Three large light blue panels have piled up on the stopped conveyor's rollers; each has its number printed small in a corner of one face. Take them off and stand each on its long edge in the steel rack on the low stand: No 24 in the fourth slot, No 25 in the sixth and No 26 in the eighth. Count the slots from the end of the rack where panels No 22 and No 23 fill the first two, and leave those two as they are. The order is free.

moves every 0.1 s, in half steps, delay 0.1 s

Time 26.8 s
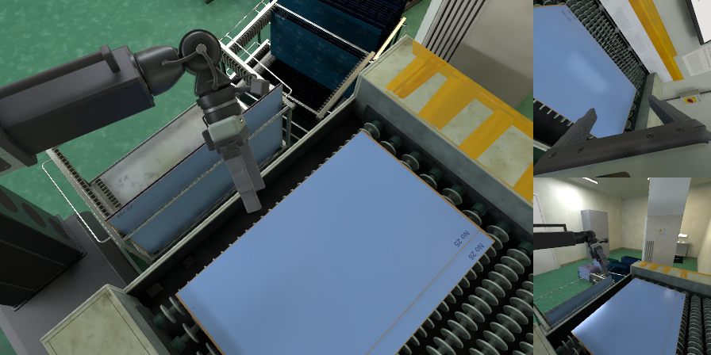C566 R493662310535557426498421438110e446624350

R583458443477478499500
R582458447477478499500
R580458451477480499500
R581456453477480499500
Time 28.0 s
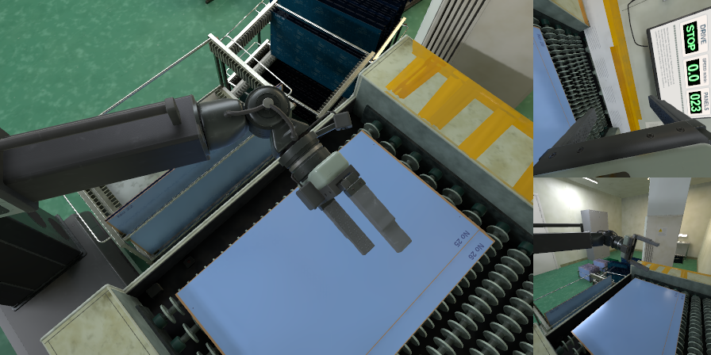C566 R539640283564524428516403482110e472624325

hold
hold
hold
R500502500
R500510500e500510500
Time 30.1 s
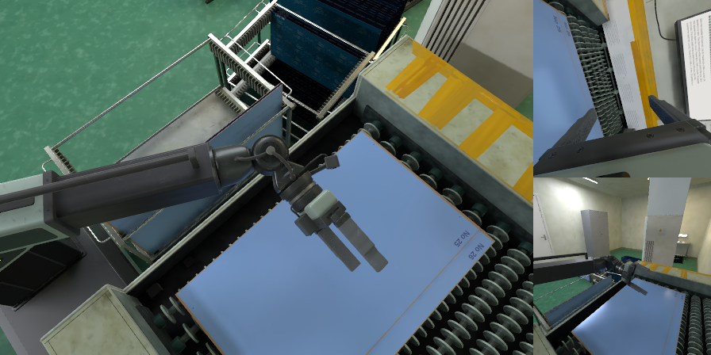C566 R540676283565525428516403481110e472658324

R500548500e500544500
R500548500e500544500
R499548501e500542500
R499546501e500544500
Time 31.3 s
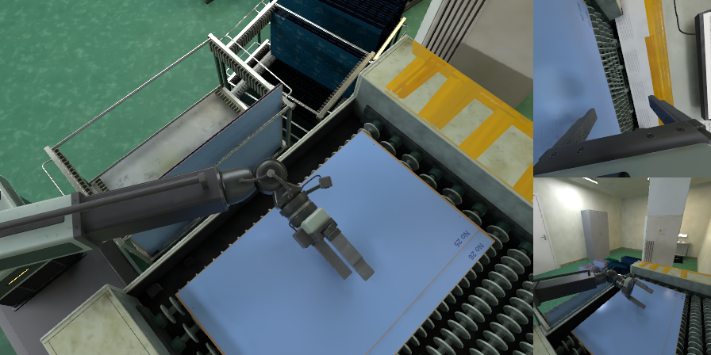C566 R540698283565523428516403482110e472683325

hold
R500506497501500501500
R502514496504500504500
R504522496507500507500
R504528496510500508500
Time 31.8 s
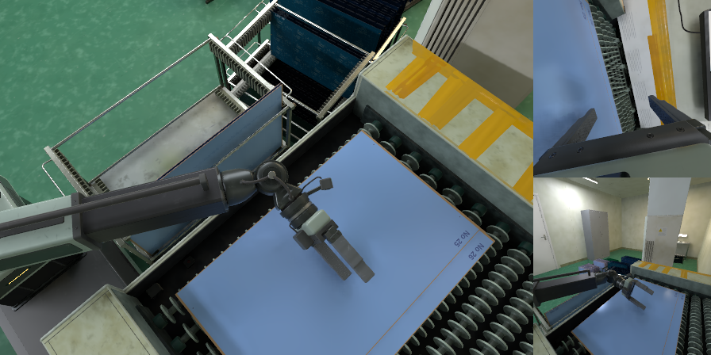C566 R540700283565527429518404480110e472682324

R503524497508500506500
R501516499505500506500
R501510499
hold
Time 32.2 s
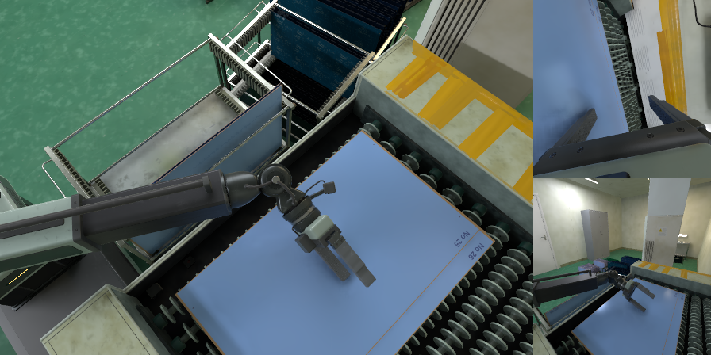C566 R541704282563533430522406476110e474682323

hold
R501506499501500501500
R500510500503500503500
R490508509
R476506524
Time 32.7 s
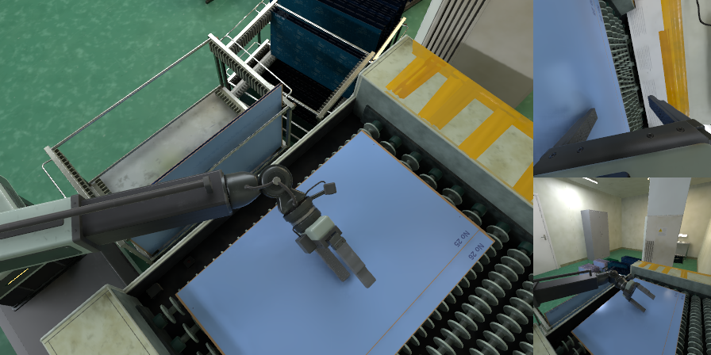C566 R541705282563534430523406475108e475682322

R458506546
R448508561
R443508565
R443508565
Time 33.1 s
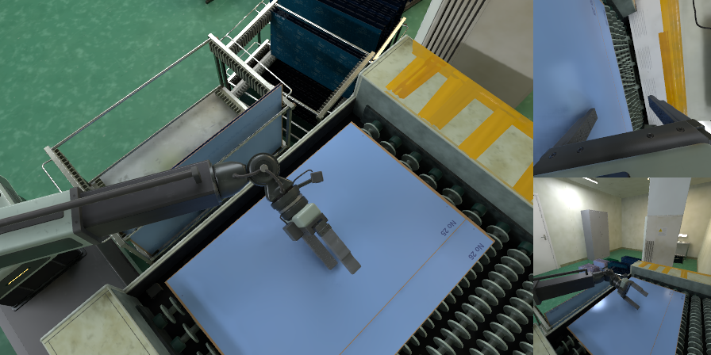C566 R533705290563534430523406475108e467682330

R442508567
R442508567
R443508565
R445506564
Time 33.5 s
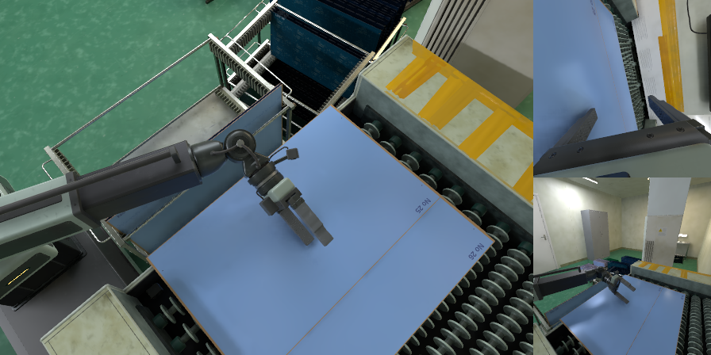C566 R520705304563534430523406475108e455682341

R449502560501500499500
R455494552497500497500
R463482542495500494500
R467474535492500491500
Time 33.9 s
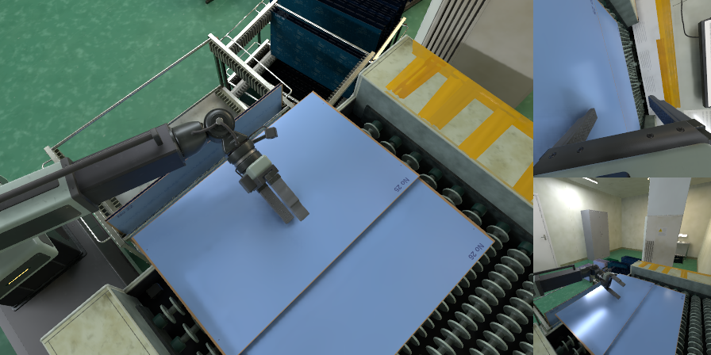C566 R509704316563532430522405476110e445682352

R455480549
R440492568496500498500
R433496575
R431500576500500500500
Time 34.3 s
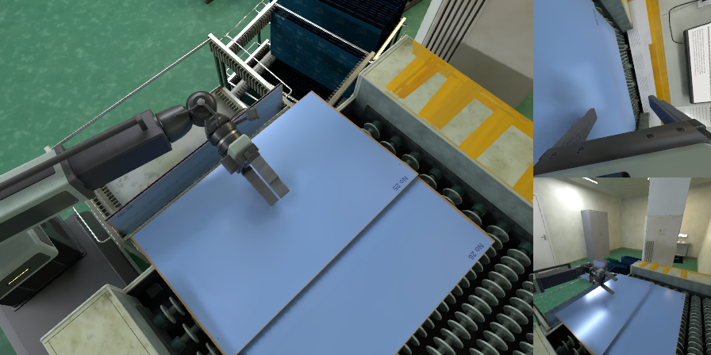C566 R499701328565527429518404480110e435682362

R431500576
R430500577
R430500577
R430500577
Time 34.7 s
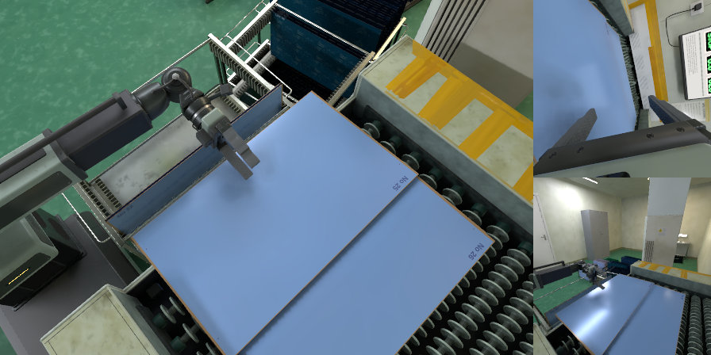C566 R484700345565527429518404480110e421682376

R433502575
R440508568503500503500
R460530545511500509500
R484554518518502516500
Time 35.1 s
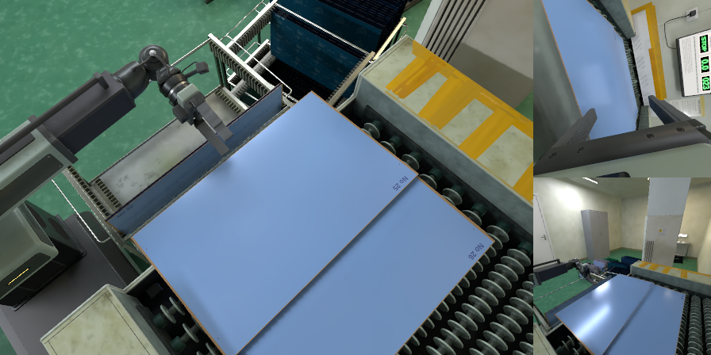C566 R469701361565528429519404480110e409682390

R504570496523502522500
R516576482527500524500
R528576469527500524500
R536572459527500524500
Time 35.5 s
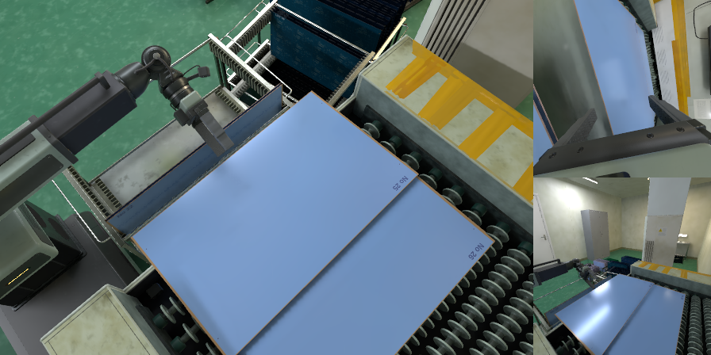C566 R469714361559548435532412465110e412682387

R533558465523500519500
R521538475516500515500
R510520491
hold
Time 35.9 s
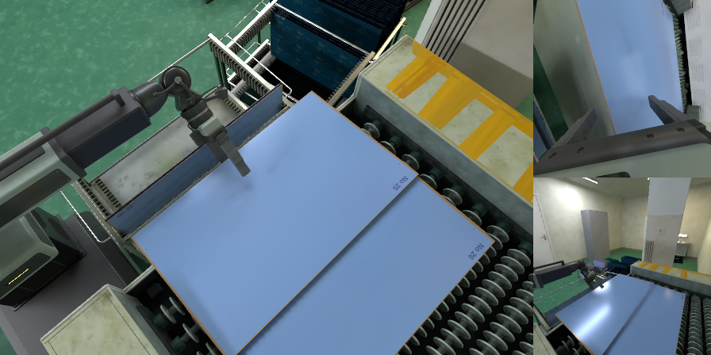C566 R475726354550566444544425451110e422682376

hold
hold
R509504486501500501500
R521508475503498503500
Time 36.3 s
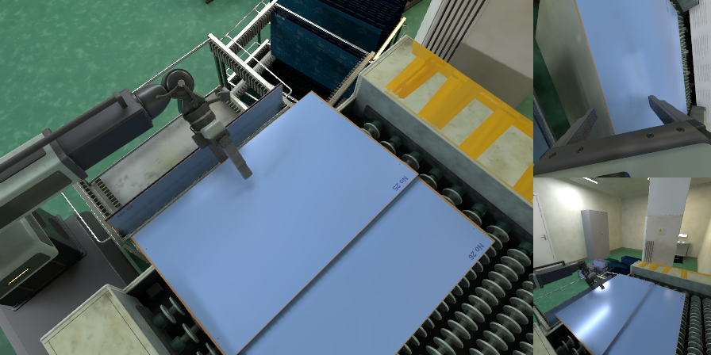C566 R476727354550567445545426450110e423682375

R531510463506498503500
R537512458506500503500
R536506459
R528494469497498497500
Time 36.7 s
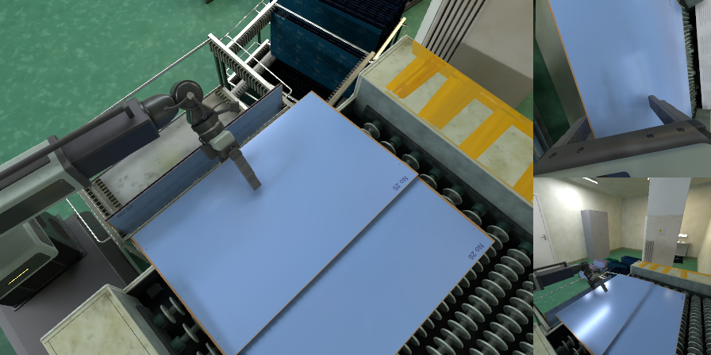C566 R482729346548570447547429448110e430682367

R515474481489498491500
R506456492482500484500
R501448499480500481500
R501444499478500479460
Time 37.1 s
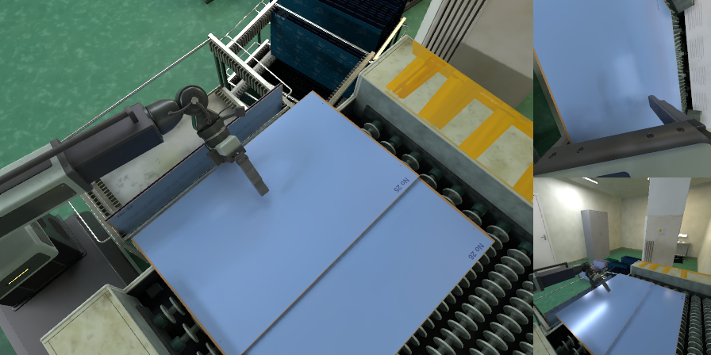C566 R486725342553563443543422454110e430682366

R500442500478500479460
R497442500480500481460
R499442499478502482500
R500442500481500482460
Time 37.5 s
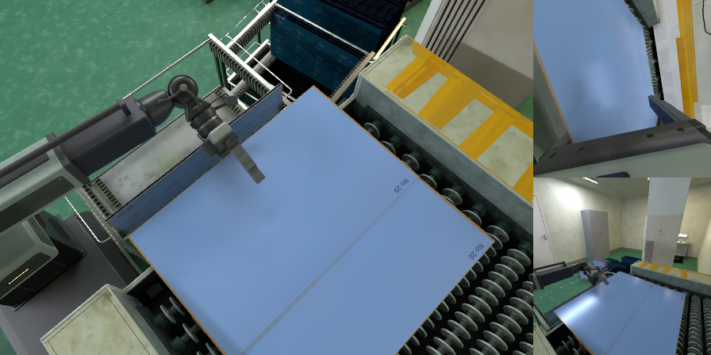C566 R486712342561545434530410467106e425682371

R500452503484500485460
R497460503486500488460
R499478501493500493463
hold
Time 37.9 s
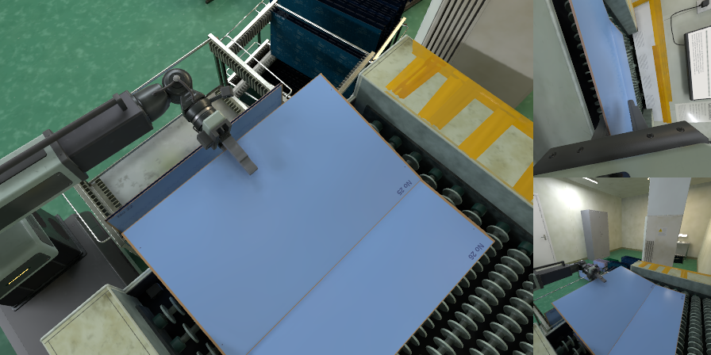C566 R486702342565529429519404479027e423682374

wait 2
R499496499
R499492499
R500484500e500488500
R500474500e501480501
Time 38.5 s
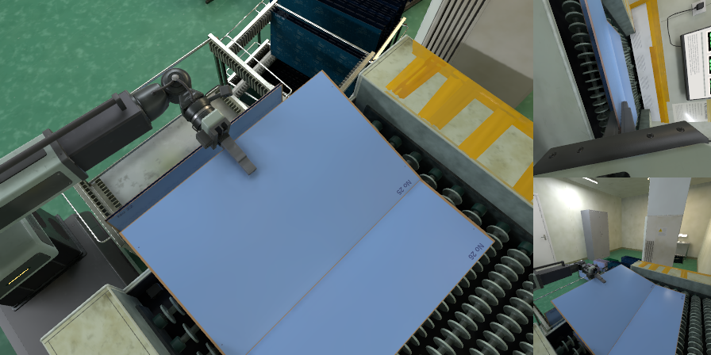C566 R486701342565528429519404480001e423682374

R500466500e499474501
R499454499e499468501
R499444499e497462503
R497434500492500494500e497458506
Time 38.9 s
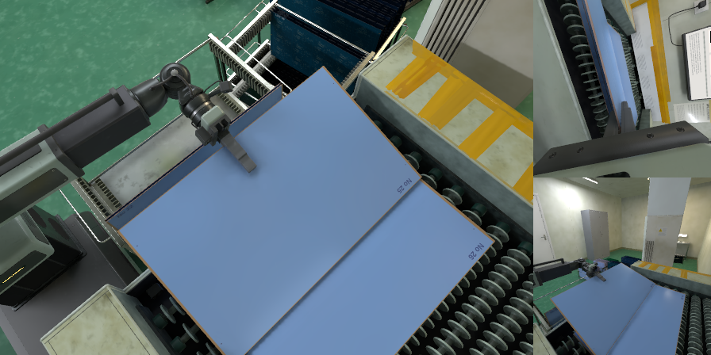C566 R486697342565530430520405478001e423676373

R499430501e497458506
R500428500493500493500e496458504
R500434500e497456503
R499438499e497456503
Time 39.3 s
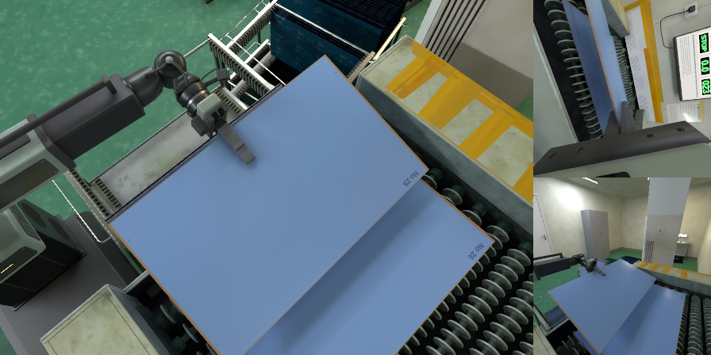C566 R486685342565528429519404480001e423667374

R499438499e497456503
R500438500e497458503
R499436501e498456504
R499438501495500494500e497456503
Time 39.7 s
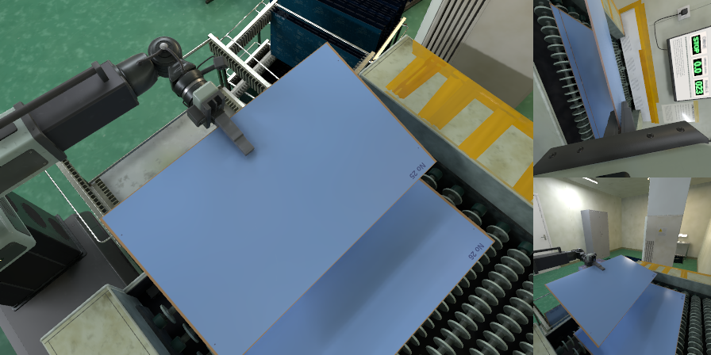C566 R486675342565527429519404480001e423657374

R499442499e499458501
R499442499e499460501
R499444499e499458501
R500444500e499460501
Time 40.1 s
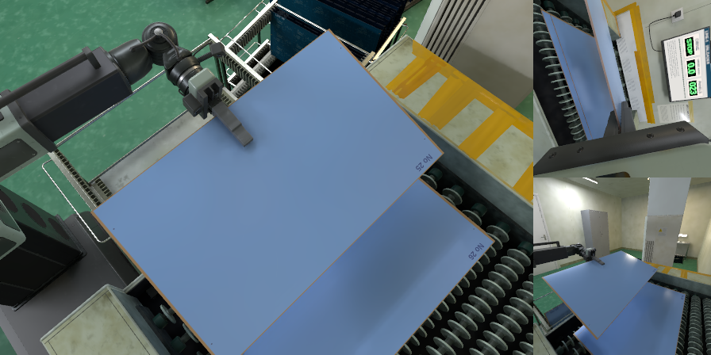C566 R486666342565527429518404480001e423648374

R500446500e499460501
R500444500e499460501
R497442500e497460503
R497442500e499458501
